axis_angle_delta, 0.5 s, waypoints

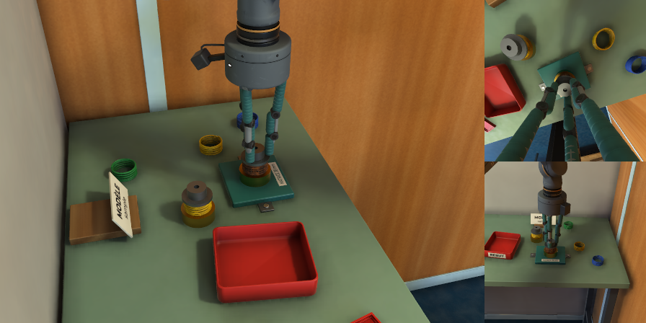R 561 -297 77, 0 0 -100, 34 -94 0, 30. Camera 761 396 580, -20 -78 -59, -97 25 0

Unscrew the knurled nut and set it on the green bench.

position: 0.0 0.0 0.0; rotation: 0.00 0.00 1.00 62.8; gripper: 2.1
